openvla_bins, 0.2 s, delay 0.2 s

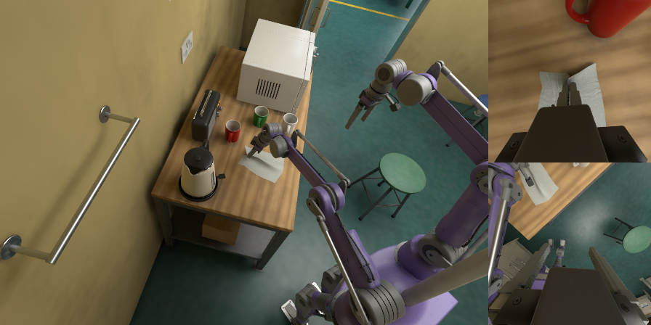R 435 -157 1103, -14 56 82, 83 -38 40, 80. L 29 -38 1443, -39 43 82, 36 -75 56, 3. Camera 1920, 14 -56 -82

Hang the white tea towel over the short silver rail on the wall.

128 128 128 128 128 128 255 138 114 103 124 140 139 14
